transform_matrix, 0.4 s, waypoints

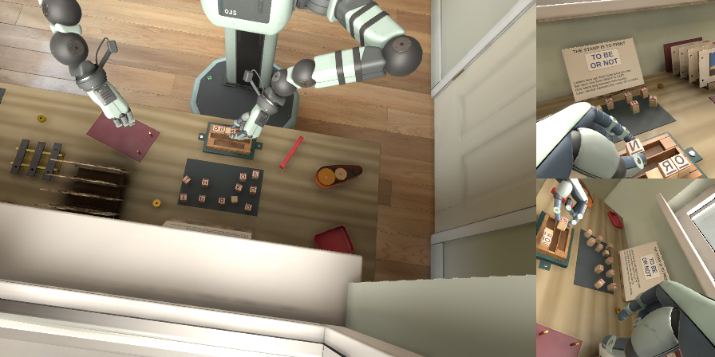R 494 -240 178, 4 0 -100, 65 76 3, 12, tips 13 22 104, 13 57 105, 5 36 62, -8 34 55. L 438 22 74, 7 -66 -75, -100 -6 -3, 6, tips 13 -26 104, 14 -51 105, 6 -37 53, -9 -36 47. Base. Camera 857 101 1026, -30 4 -95, -14 99 8
right matrix: -0.761 0.647 0.042 0.494 0.648 0.762 0.000 -0.240 -0.032 0.027 -0.999 0.178; gripper: 0.012; thumb: 0.013 0.022 0.104; index: 0.013 0.057 0.105; middle: 0.005 0.036 0.062; ring: -0.008 0.034 0.055
left matrix: 0.026 -0.998 0.066 0.438 -0.752 -0.063 -0.656 0.022 0.659 -0.033 -0.752 0.074; gripper: 0.006; thumb: 0.013 -0.026 0.104; index: 0.014 -0.051 0.105; middle: 0.006 -0.037 0.053; ring: -0.009 -0.036 0.047
base: 0.000 0.000 0.000

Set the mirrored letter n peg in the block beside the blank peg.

right matrix: -0.761 0.647 0.041 0.495 0.648 0.762 0.000 -0.240 -0.031 0.027 -0.999 0.178; thumb: 0.013 0.021 0.104; index: 0.013 0.056 0.105
left matrix: 0.005 -0.999 0.036 0.419 -0.751 -0.028 -0.660 0.028 0.661 -0.024 -0.750 0.070; gripper: 0.000; thumb: 0.014 -0.035 0.101; index: 0.015 -0.041 0.101
